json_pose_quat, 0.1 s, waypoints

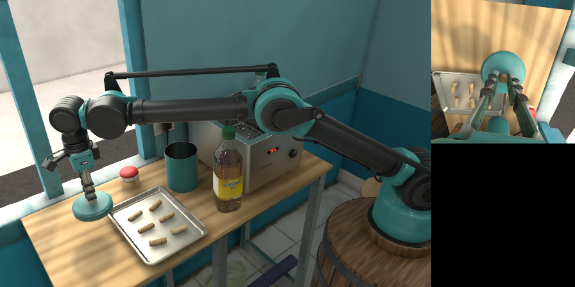R 773 645 114, 0 -1 -100, 99 -13 0, 19. Camera -51 856 780, 66 -52 -54, -63 -78 0
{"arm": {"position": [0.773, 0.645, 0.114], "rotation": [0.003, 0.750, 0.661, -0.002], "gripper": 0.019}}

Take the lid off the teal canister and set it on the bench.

{"arm": {"position": [0.772, 0.693, 0.058], "rotation": [0.000, 0.750, 0.662, 0.001], "gripper": 0.001}}
